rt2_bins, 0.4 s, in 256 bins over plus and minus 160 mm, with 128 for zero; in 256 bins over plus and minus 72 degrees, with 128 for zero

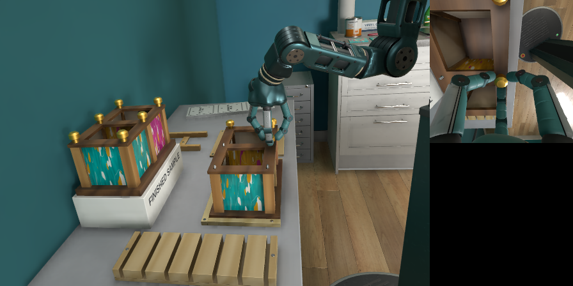R 176 328 157, 0 -1 -100, -90 -45 1, 24, tips 0 -21 151, 17 10 150, -17 10 151. Base. Camera -560 735 525, 86 -30 -40, -37 -92 -11

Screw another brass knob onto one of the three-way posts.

0 128 128 128 128 128 151 248 128 145 119 107 116 115 149 116 114 128 128 128
